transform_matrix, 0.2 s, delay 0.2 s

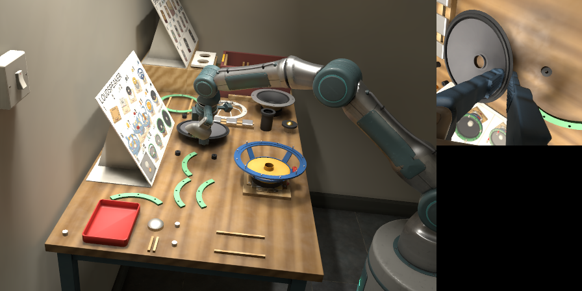R 766 -84 37, 15 -27 -95, -48 82 -30, 12. Base. Camera 185 1121 762, 35 -80 -49, -90 -44 8
matrix: -0.866 -0.479 0.146 0.766 -0.500 0.824 -0.267 -0.084 0.007 -0.304 -0.953 0.037; gripper: 0.012
base: 0.000 0.000 0.000

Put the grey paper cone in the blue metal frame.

matrix: -0.866 -0.478 0.146 0.766 -0.500 0.824 -0.267 -0.083 0.007 -0.304 -0.953 0.045; gripper: 0.008
